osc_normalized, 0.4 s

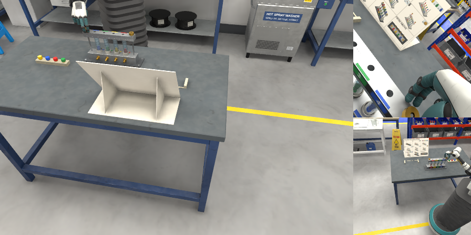R 494 -382 1043, 0 0 -100, 95 -32 0, 35, tips 14 22 124, 24 70 125, 6 72 125, -10 41 61, -22 40 56. Base. Camera 1888 -592 1663, -61 35 -71, 49 87 1

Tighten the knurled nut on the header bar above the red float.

[0.049, 0.054, 0.363, 0.003, 0.000, 0.199, 0.32, 0.000, 0.000, 0.000, 0.000, 0.000, 0.000, 0.000, 0.000, 0.000, 0.000, 0.003, 0.016, 0.000, -0.003, 0.008, 0.000, 0.000, 0.000]
